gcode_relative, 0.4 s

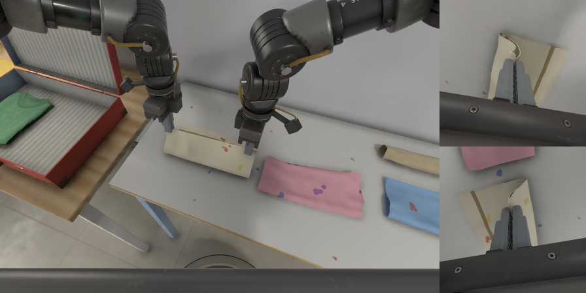R 442 -78 98, -9 3 -100, -94 33 10, 2. L 520 147 97, -9 3 -100, 94 -33 -9, 2. Base. Head 0 55. Camera 122 0 568, 57 0 -82, 0 -100 0

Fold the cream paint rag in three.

T1 G91 G1 X22.0 Y-7.7 Z-6.3 A0.9 B1.5 C-0.1 S3.7
T2 G91 G1 X22.2 Y-8.0 Z-5.4 A0.6 B1.4 C0.0 S2.6
